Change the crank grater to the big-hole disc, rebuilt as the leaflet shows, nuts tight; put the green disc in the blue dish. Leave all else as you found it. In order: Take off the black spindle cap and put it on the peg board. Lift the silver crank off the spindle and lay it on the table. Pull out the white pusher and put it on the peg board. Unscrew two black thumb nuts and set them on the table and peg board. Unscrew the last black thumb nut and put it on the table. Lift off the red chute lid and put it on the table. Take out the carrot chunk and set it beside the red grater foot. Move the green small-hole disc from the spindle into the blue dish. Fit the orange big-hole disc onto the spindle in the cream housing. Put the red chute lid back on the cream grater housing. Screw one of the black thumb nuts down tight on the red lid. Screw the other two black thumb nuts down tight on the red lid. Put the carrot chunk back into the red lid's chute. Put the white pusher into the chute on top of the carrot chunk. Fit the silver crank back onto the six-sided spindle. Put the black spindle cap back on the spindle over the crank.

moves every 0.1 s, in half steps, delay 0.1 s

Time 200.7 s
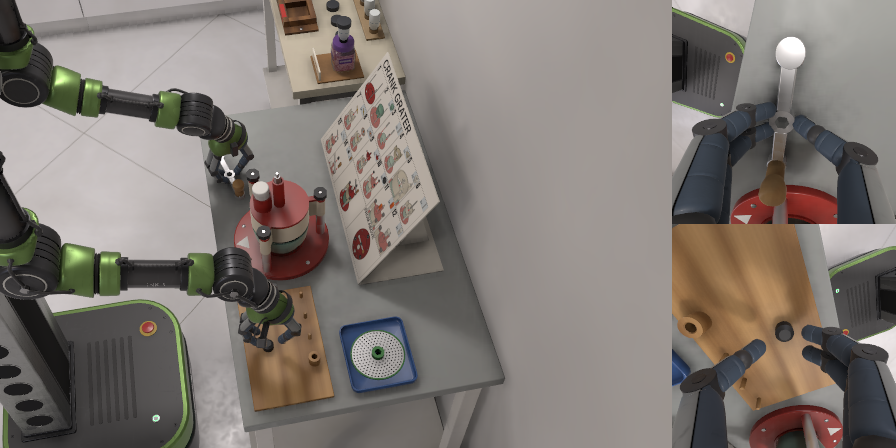C555 R474881446493600501401493509036t500473645i512526646m488526646e378798439 L447891559495600498589505545017t500517644i512484646m488483646e356798547

hold
R498512502 L498482500
R498528502 L498460500
R498538502 L500426500
R498538500t500503500i500497500m500497500 L500398500
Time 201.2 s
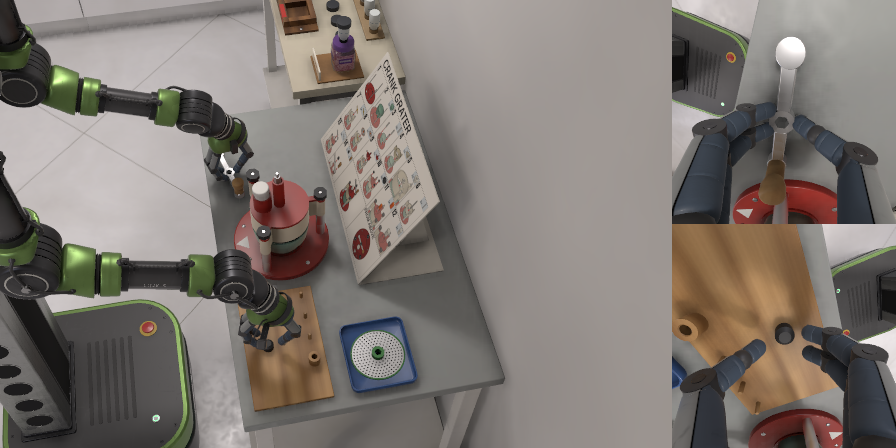C555 R474884446493600501401493510036t500473645i512526646m488526646e379798439 L447887559495600498589505545017t500517644i512484646m488483646e355798547

R498528500t500511500i500489500m500489500 L498378500
R498518500 L498366500
Rt500511500i500489500m500489500 L498362498
Rt500501500i500499500m500499500 L502360496
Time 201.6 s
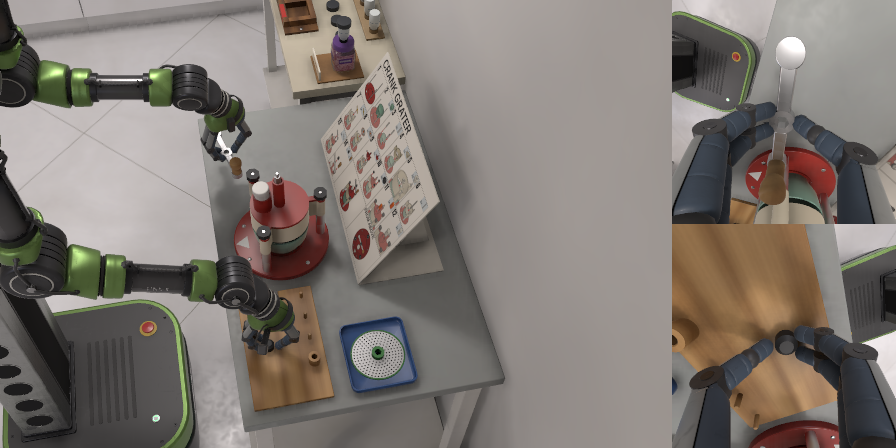C555 R474888446493600501401493510017t500482645i512516647m488516646e381798439 L448865559496600498589505545017t500517644i512484646m488483646e349798546

Rt500506498i500496499m500497499 L507364488
Rt500511495i500492497m500493497 L515368477
Rt500515494i500490496m500490496 L528378457500504502500
Rt500513495i500490496 L541390438500508502500
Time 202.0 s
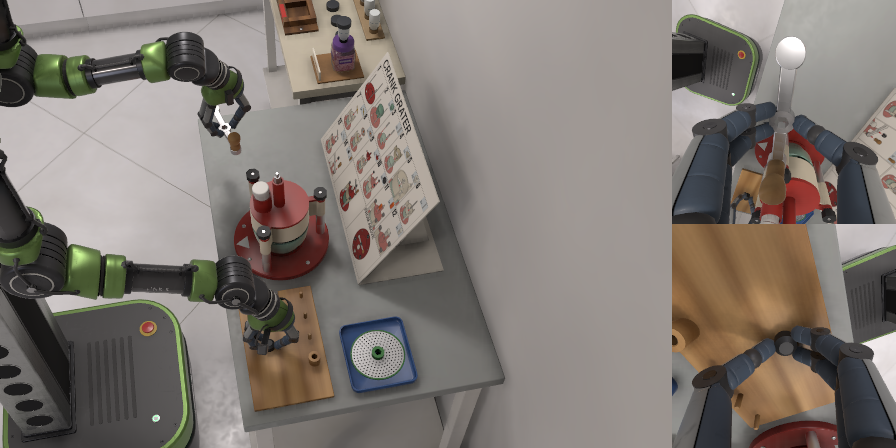C555 R474889446493600501401493510014t500484644i512515646m488515646e381798439 L449846557496600498589505544017t500517644i512484646m488483646e349798547

Ri500490496m500490497 L555412417500514502500
L565432403500516500500
L572454394500518500500
Ri500490496 L576470390498518500500
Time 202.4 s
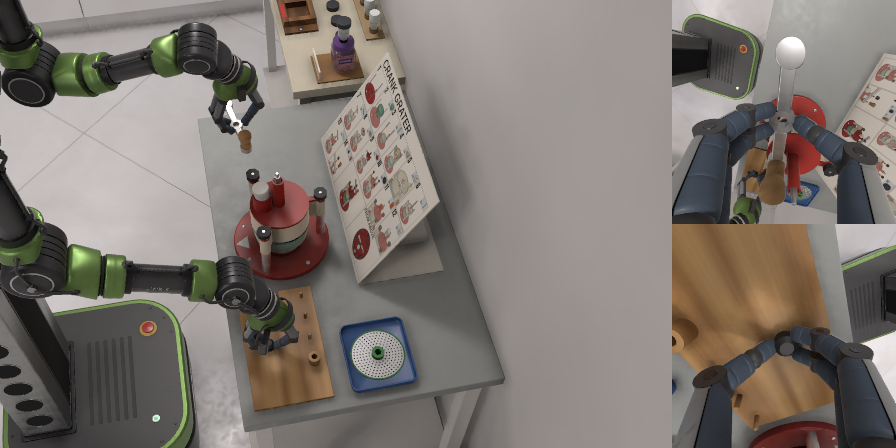C555 R474889446493600501401493510013t500485644i512515646m488514646e381798439 L458832544495600499592505538017t500517644i512484646m488483646e360798547

L576482386498518500500
L574488388498518500500
L570490396498516500500
L561492409498514500500
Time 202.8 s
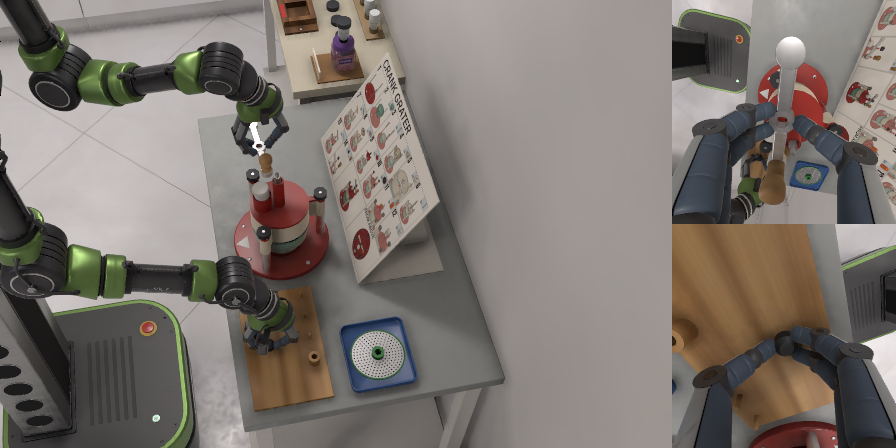C555 R474889446493600501401493510013t500485644i512515646m488514646e381798439 L471829525495600499596506528017t500517644i512484646m488483646e375797543

L544504434
L526514459500506498500
L511516481t500489496m500511496
hold
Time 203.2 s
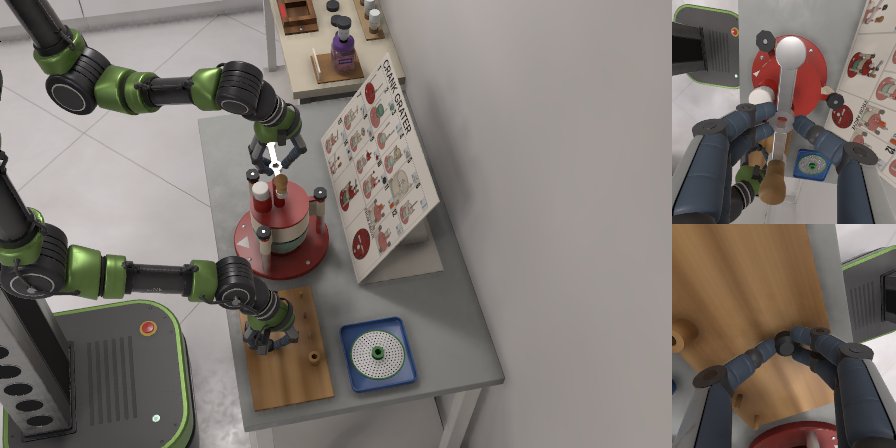C555 R474889446493600501401493510013t500485644i512515646m488514646e381798439 L479830515494600499597506523017t500517644i512484646m488483646e385794538

hold
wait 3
L496498502
L496500502
L496502502
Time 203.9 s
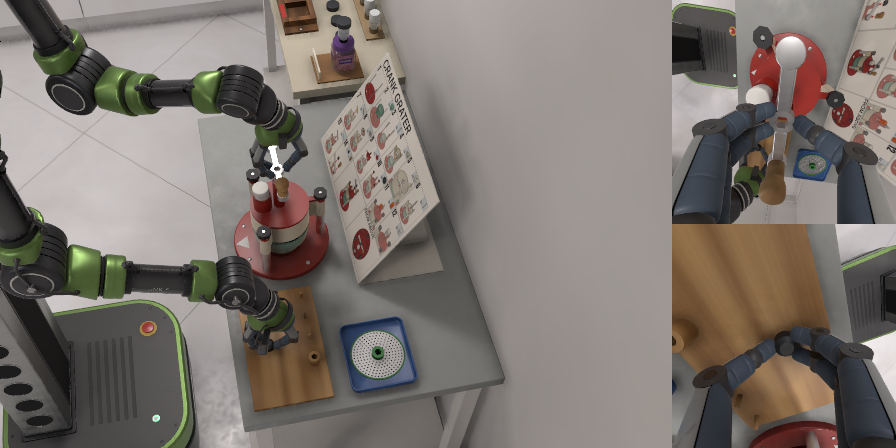C555 R474889446493600501401493510013t500485644i512515646m488514646e381798439 L479831514495600499597505523017t500517644i512484646m488483646e385794538

L496508500
L496510500
L496514500
L498514500
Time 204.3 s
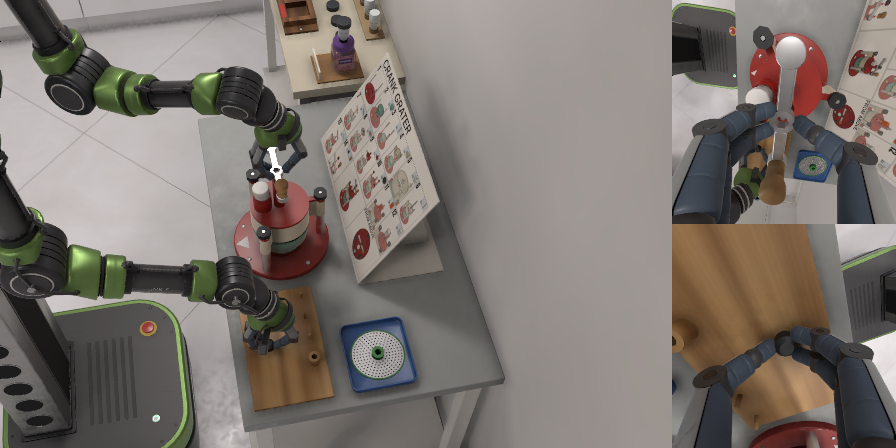C555 R474889446493600501401493510013t500485644i512515646m488514646e381798439 L479832514495600499597505523017t500517644i512484646m488483646e385795538

L498514500
L498512500
L498512500
L498512500
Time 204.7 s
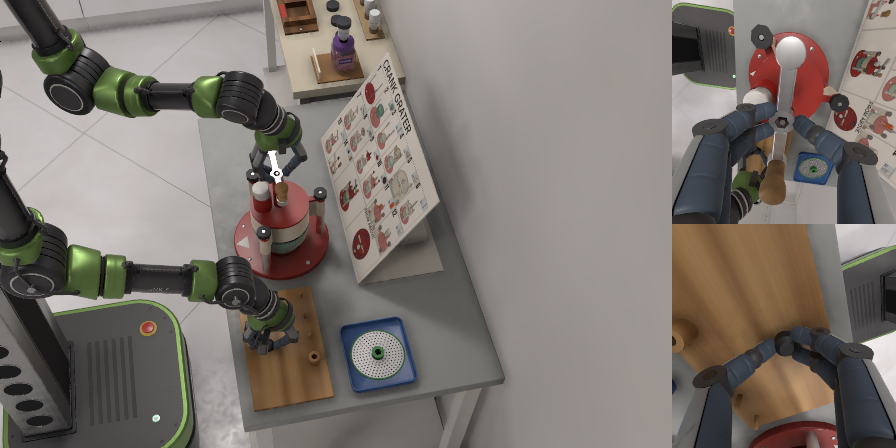C555 R474889446493600501401493510013t500485644i512515646m488514646e381798439 L479835514495600499597505523017t500517644i512484646m488483646e384795539

L498514500
L498510500
L498506500
hold
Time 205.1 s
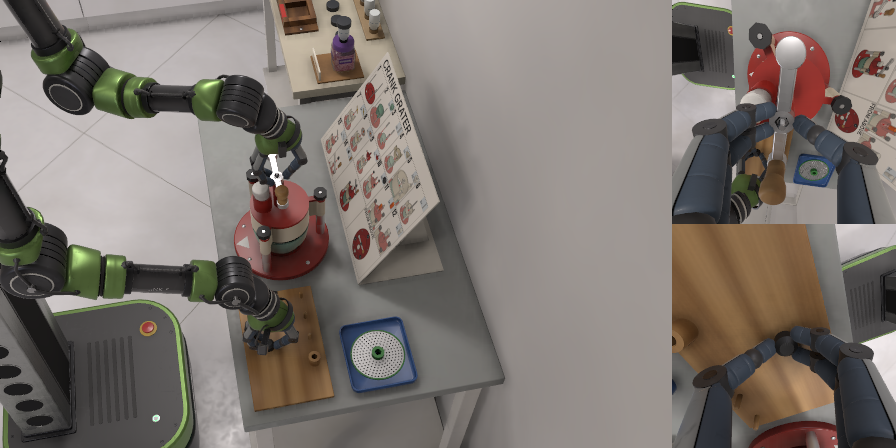C555 R474889446493600501401493510013t500485644i512515646m488514646e381798439 L479837514495600499597505523017t500517644i512484646m488483646e384795539

hold
hold
R498482500t500516494i500486494m500486494 Lt500485494i500513495m500515494
R498462500t500517493i500485494m500485494 Lt500488495i500510496m500512495
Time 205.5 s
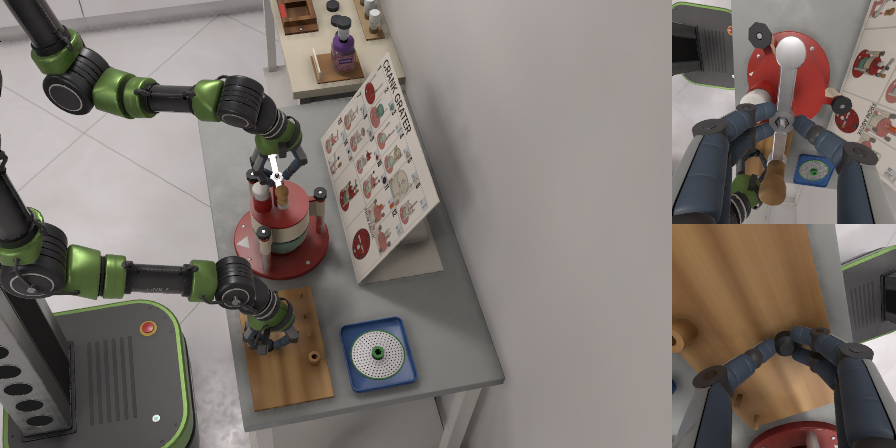C555 R474889446493600501401493510013t500485644i512515646m488514646e381798439 L479837514495600499597505523016t500517644i512484646m488484646e384795539

R498428500 Lt500496499i500503499m500504499
R498400500 L498494502t500501500i500499500m500499500
R498378502 L498480502t500502500i500497500m500497500
R498368502 L496462502t500503500i500496500m500496500
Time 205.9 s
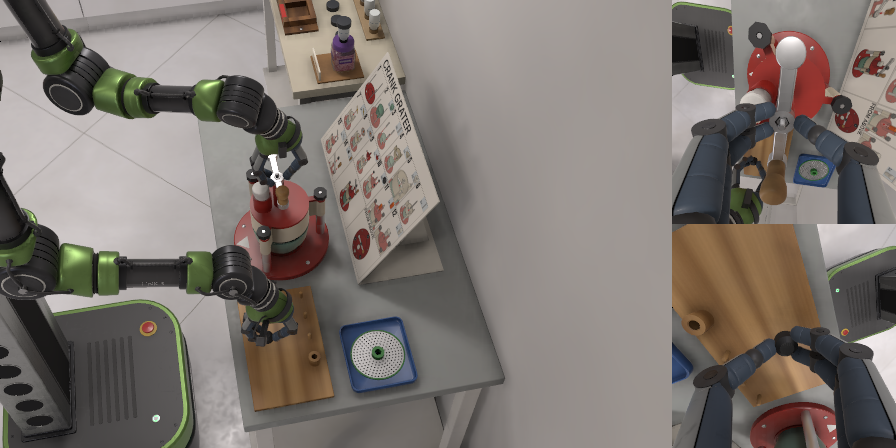C555 R474877446493600501401493510012t500485644i512515646m488514646e377798438 L479837514495600499597505522019t500519644i512483646m488482646e384795539

R498364502 L494452508500498500500t500504500i500496500m500496500
R500364502 L487452519500494500500t500513501i500487501m500487501
R499364510 L478462537500484500500t500521501i500480501m500480501
R499366520 L469470556500476498500t500525501i500474500m500475500
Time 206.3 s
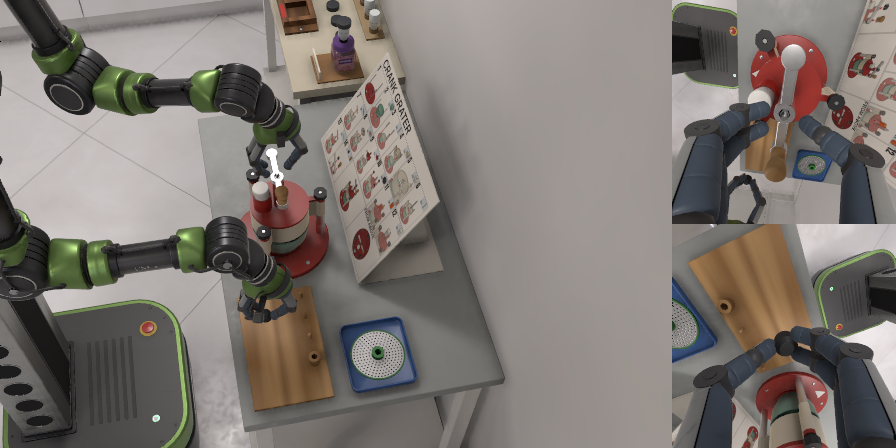C555 R474852447493600501401493510012t500485644i512515646m488514646e374798438 L477829516495600499597505526042t500530645i512472647m488471647e384795539

R500370538 L456474578500466498500
R501376554 L445474597502460498500i500488500
R504390576500496500500 L438474609502454498500
R505408596500492502500 L436474613504452498500m500498500
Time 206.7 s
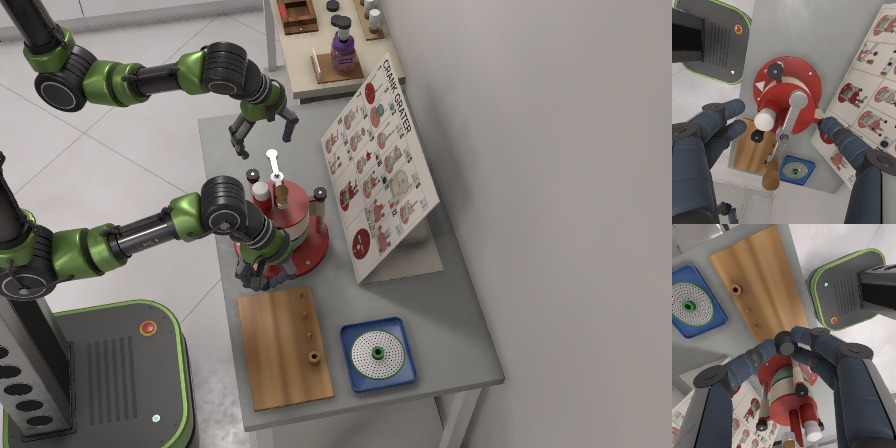C555 R474834453493600501401493509012t500485644i512515646m488514646e377798438 L471825528497600498591504542078t500548646i512453647m488454646e379796542

R506430612500490502500 L436472613502452498500t500501500
R507450625500490502500 L436472613502452498500
R507468631500492500500 L438472613502454498500
R507482635500492500500 L440474607504454498500
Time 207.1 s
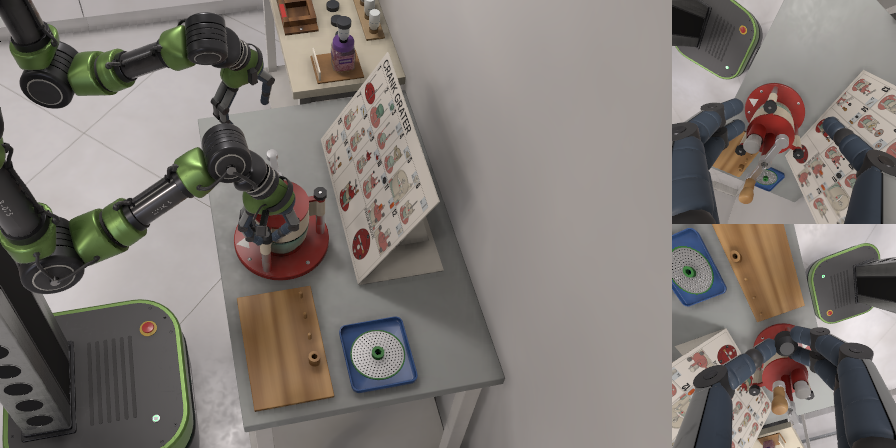C555 R476823471493600500400493504012t500485644i512515646m488514646e386798441 L461821547499600498576502565080t500549646i512452647m488452647e370798546

R507490637502492500500 L447478593504458498500
R507494637502492500500 L458484572504464498500
R509496635502490500500 L469498550
R507502631502490500500 L480512531502488500500
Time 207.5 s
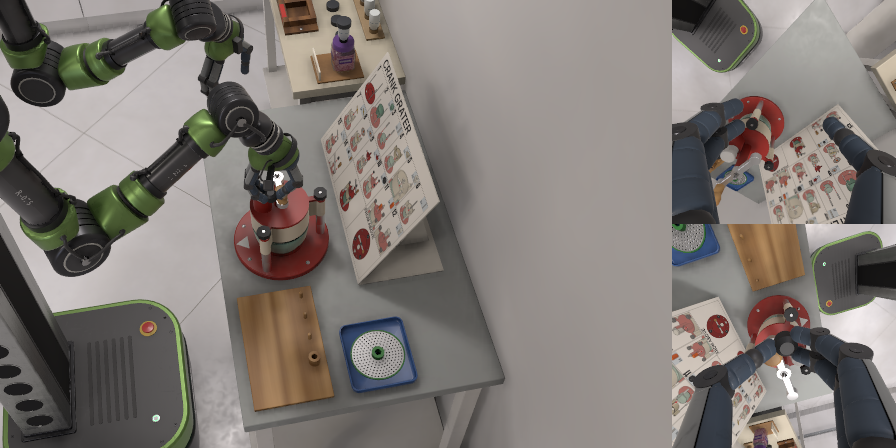C555 R477821493493600499400493500012t500485644i512515646m488514646e395797449 L453818562501600499559500581080t500549646i512452647m488452647e364798547

R506520612
R503540588502496500500 L494510506
R501552554
R500550528
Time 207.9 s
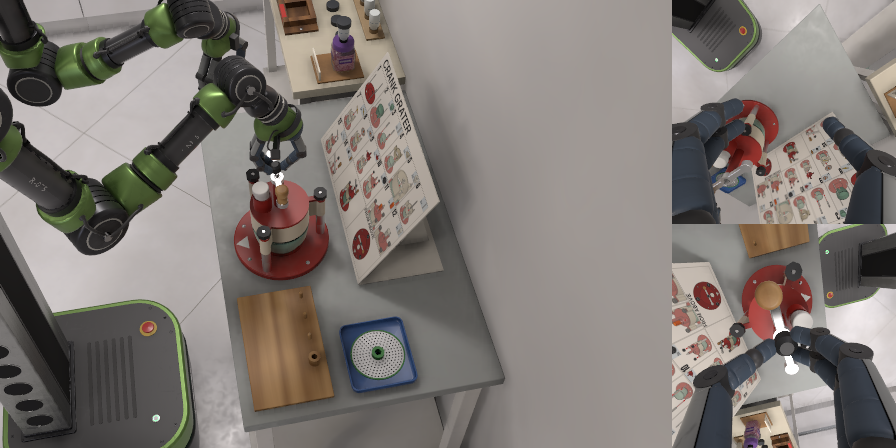C555 R479825512492600499400492496012t500485644i512515646m488514646e402794457 L451820565500600500556500583080t500549646i512452647m488452647e362798547

R497534510
hold
hold
hold
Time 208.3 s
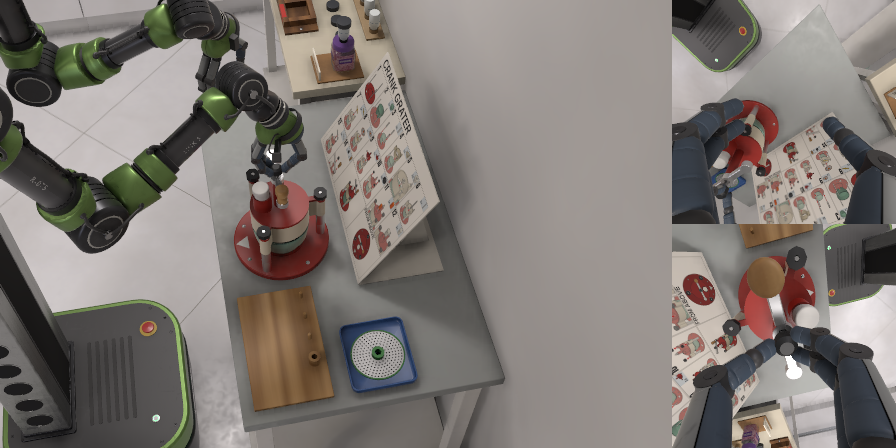C555 R479831514493600500400493496012t500485644i512515646m488514646e402794458 L451820565500600500556500583080t500549646i512452647m488452647e362798547

Ri500484493m500485493
hold
hold
R498500498
R500502498
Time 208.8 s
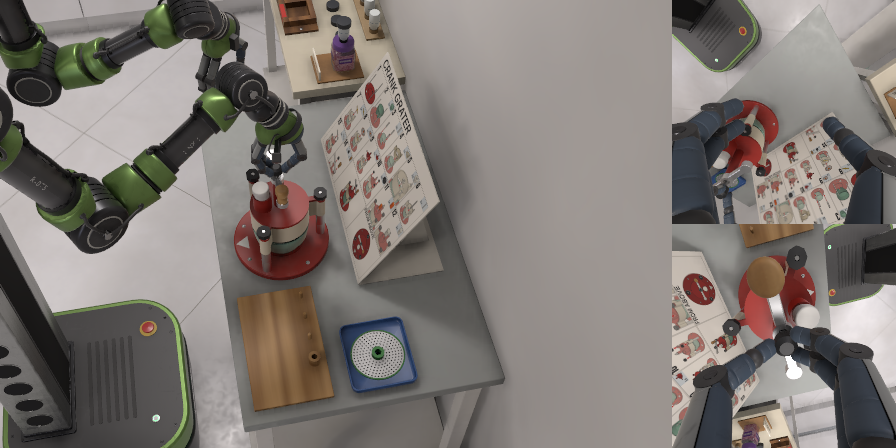C555 R479831514493600500400493496012t500485644i512514646m488514645e402794458 L451820565500600500556500583080t500549646i512452647m488452647e362798547

R500506498
R498510498
R498512498
R496512498
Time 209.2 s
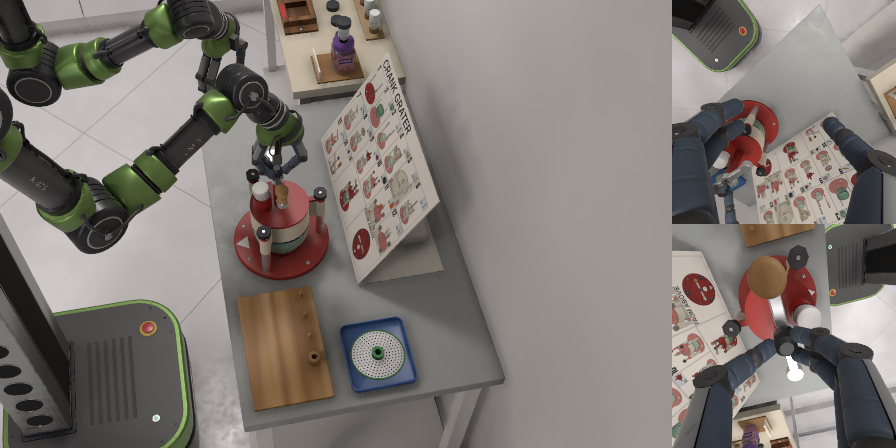C555 R479832514493600500400493496012t500485644i512514646m488514645e402794458 L451820565500600500556500583080t500549646i512452647m488452647e362798547

R498512500
R498512500
R498512500
R498512498
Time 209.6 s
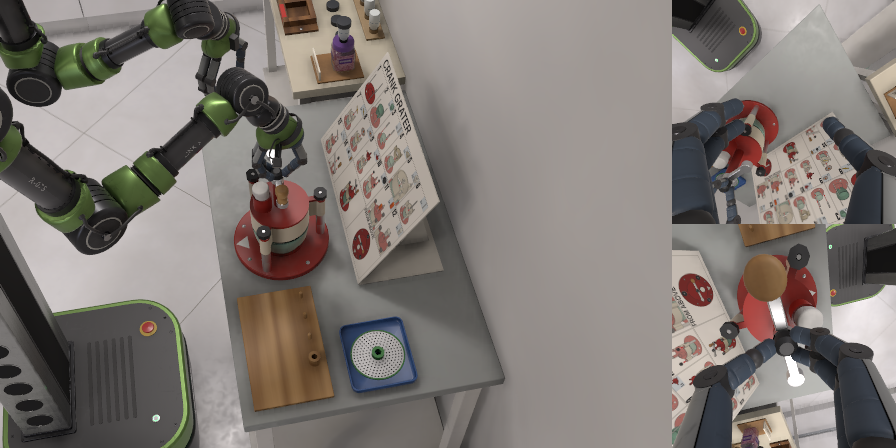C555 R479834514493600500400493496012t500485644i512514645m488514645e401794458 L451820565500600500556500583080t500549646i512452647m488452647e362798547

R498514498
R498514498
hold
R496512498
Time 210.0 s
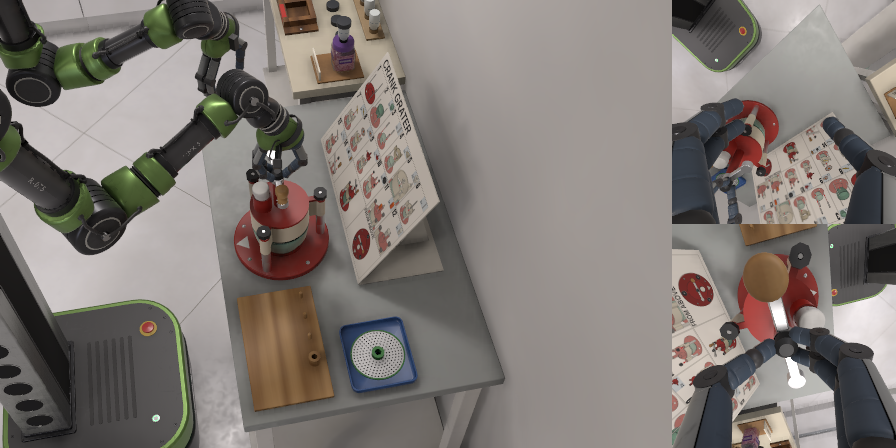C555 R479835514493600500400493496011t500485644i512514645m488513645e401794458 L451820565500600500556500583080t500549646i512452647m488452647e362798547

hold
hold
R496502498
R496492498
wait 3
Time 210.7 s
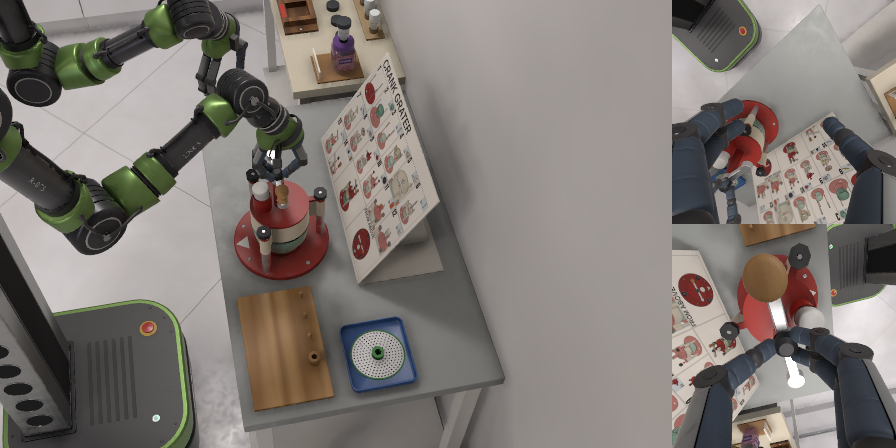C555 R479834514493600500400493496012t500485644i512514645m488513645e401794458 L451820565500600500556500583080t500549646i512452647m488452647e362799547

R496494498
hold
hold
hold
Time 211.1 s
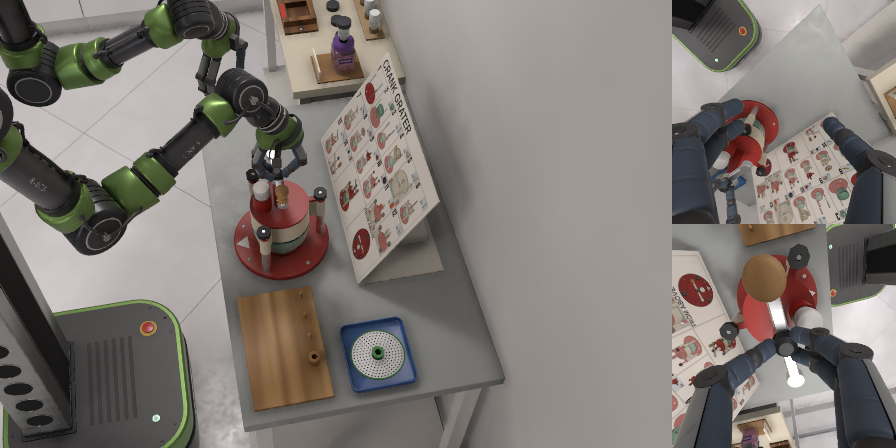C555 R479834514493600500400493496012t500485644i512514645m488513645e401794458 L451820565500600500556500583080t500549646i512452647m488452647e362798547

Rt500513495i500489496m500489496
Rt500504499i500496499m500496499
R498494500t500499500i500501500m500501500
Rt500498500i500502500m500502500
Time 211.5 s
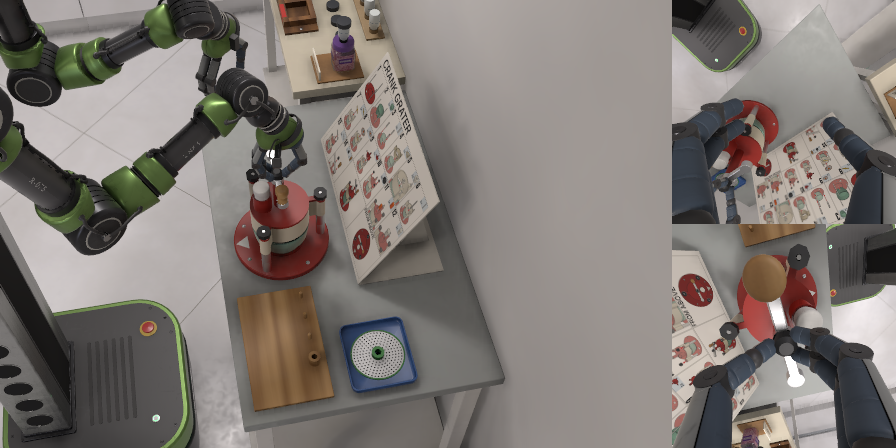C555 R479834514493600500400493496013t500484644i512515646m488514645e401794458 L451820565500600500556500583080t500549646i512452647m488452647e362798547

Rt500497499i500503499m500503499
Rt500496499i500504499m500504499
Rt500491500i500509500m500509500
Rt500493501i500508501m500508501
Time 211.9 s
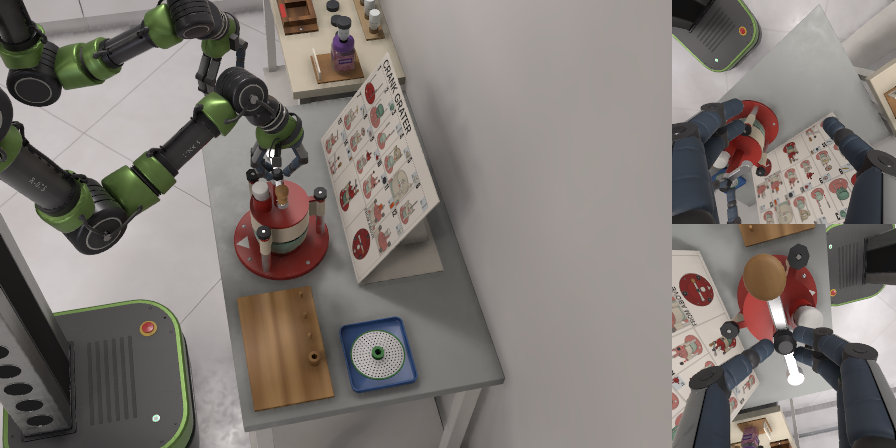C555 R479833514493600500400493496021t500480644i512518645m488518645e401794458 L451820565500600500556500583080t500549646i512452647m488452647e362798547

Rt500495501m500507501
Rt500498501
R498496498t500495501i500505501m500506501
R498482498t500487501i500513501m500513501
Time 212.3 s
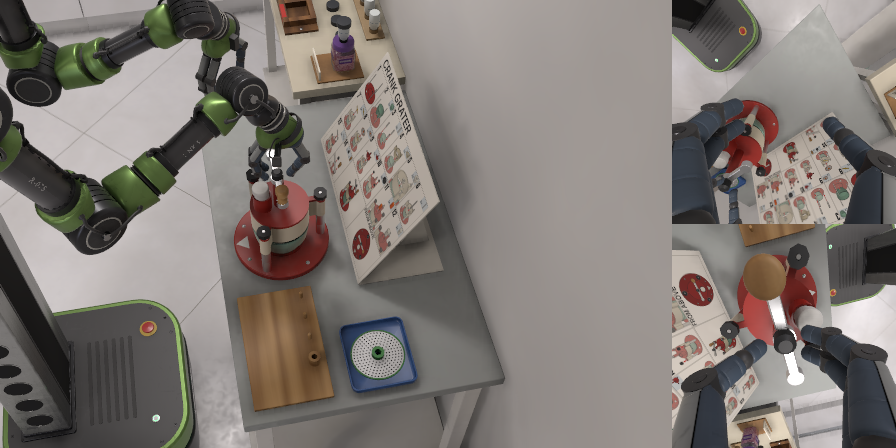C555 R479834514493600500400493496035t500474645i512525646m488525646e401794458 L451820565500600500556500583080t500549646i512452647m488452647e362798547

R498464496t500479500i500521500m500521501
R497444488t500481500i500519500m500519500
R495434476
R494444462498508498500
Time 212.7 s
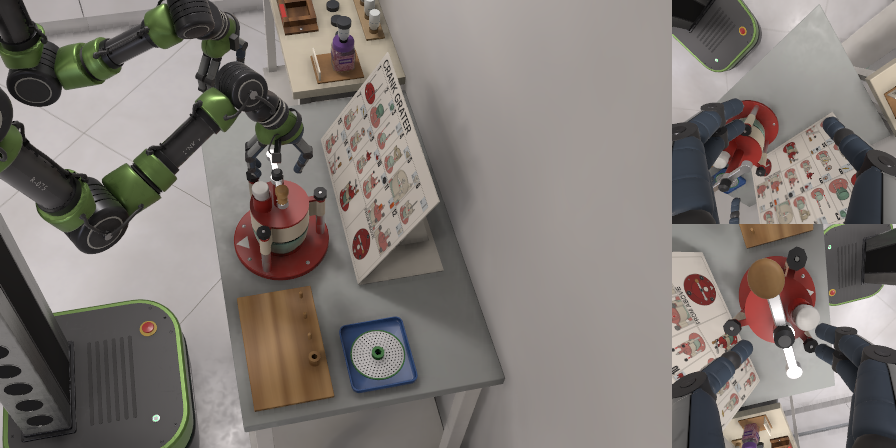C555 R479829514493600500400493496070t500456646i512542647m488542647e402794458 L451820565500600500556500583080t500549646i512452647m488452647e362798547

R491462447498518498500
R488478423498528498500
R486484399498536496500
R483486381498540496500
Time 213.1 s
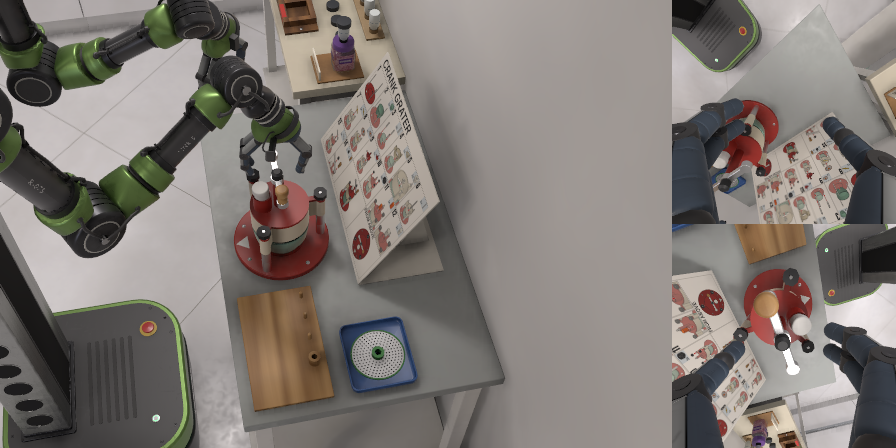C555 R478821506494600500400494503080t500451646i512548647m488548647e400795456 L451820565500600500556500583080t500549646i512452647m488452647e362798547

R481486369498542496500
R479486365498542496500
R479486365498544496500
R481486367496544496500
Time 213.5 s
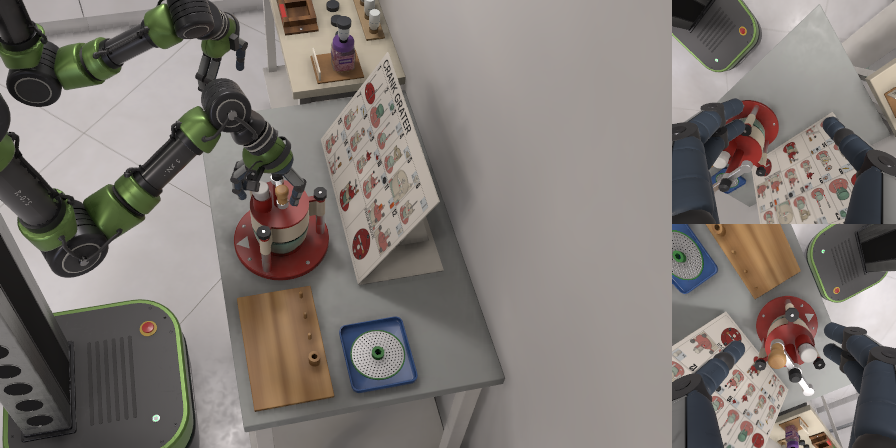C555 R475819486496600501404496526080t500451646i512548647m488548647e393797447 L451820565500600500556500583080t500549646i512452647m488452647e362798547

R483486373496542496500
R484490391496538496500
R487494413498532498500
R489506441498520498500
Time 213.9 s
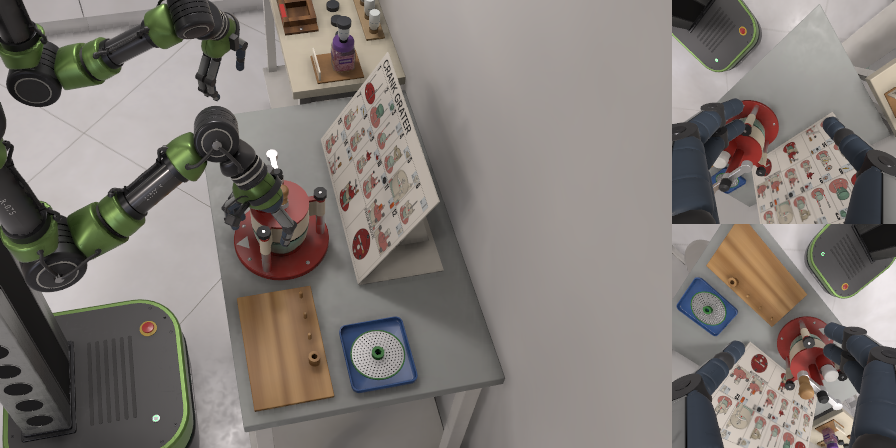C555 R473817465499600501413499549080t500451646i512548647m488548647e386798442 L451820565500600500556500583080t500549646i512452647m488452647e362798547

R492516464
R495516482
hold
hold
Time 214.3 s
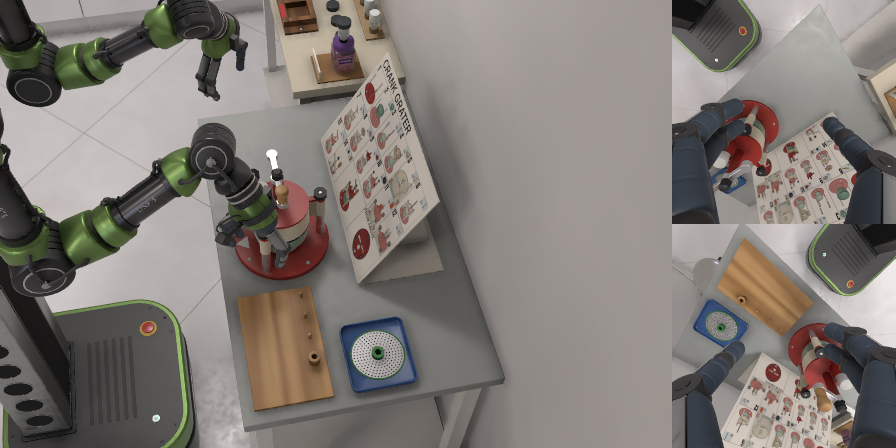C555 R471819457500600500417500556080t500451646i512548647m488548647e383798440 L451820565500600500556500583080t500549646i512452647m488452647e362798547

hold
hold
hold
hold
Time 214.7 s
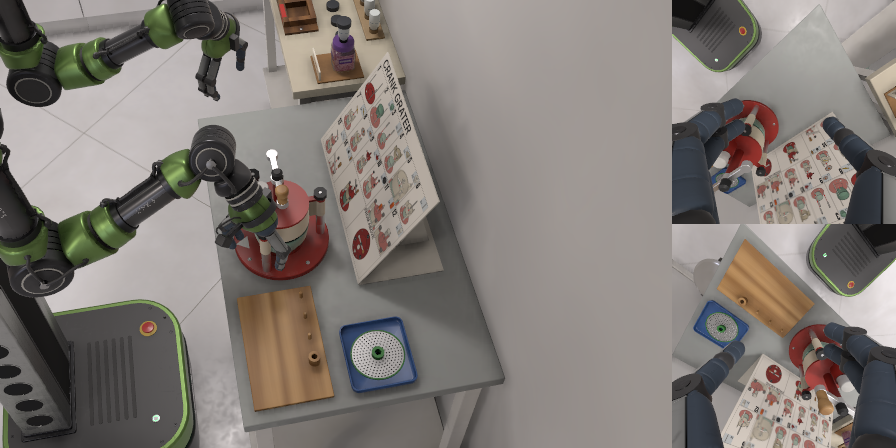C555 R471819457500600500417500556080t500451646i512548647m488548647e382798440 L451820565500600500556500583080t500549646i512452647m488452647e362798547

hold
hold
hold
hold
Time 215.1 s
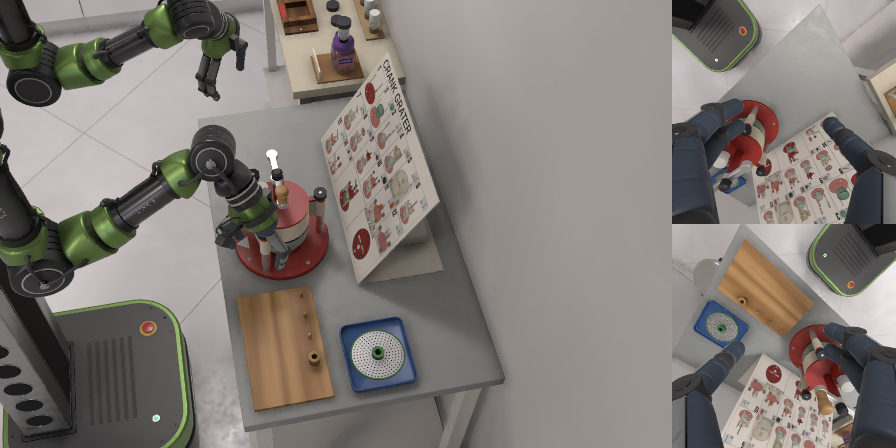C555 R471819457500600500417500556080t500451646i512548647m488548647e382798440 L451820565500600500556500583080t500549646i512452647m488452647e362798547

done
